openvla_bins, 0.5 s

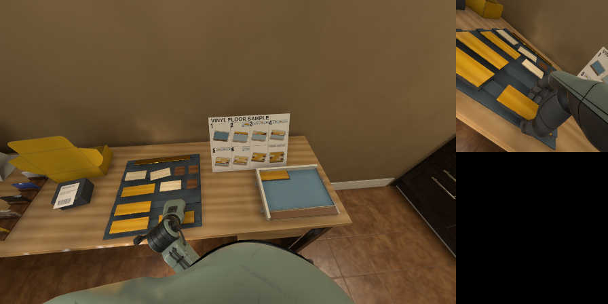R -227 294 755, 0 62 78, -14 -77 62, 53, tips 20 21 148, 31 93 150, 8 93 150, -13 48 79. Base. Head 23 49. Camera 1655, 0 -66 -75

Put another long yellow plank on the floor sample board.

128 130 130 128 128 128 84 129 132 127 128 128 127 128 128 127 128 128 123 128 128 128 128 128
